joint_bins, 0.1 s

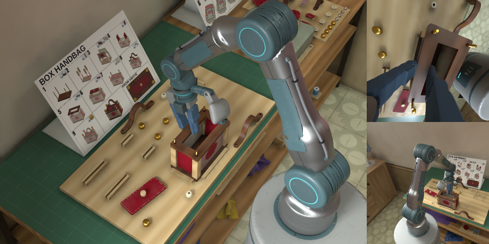R joints -2 25 116 -2 51 -96, 451 8 139, -22 -4 -97, -96 -16 22, 26. Torso joints 176. Camera -260 774 1404, 45 -46 -76, -71 -70 0

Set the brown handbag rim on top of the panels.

128 129 128 128 127 128 46 128
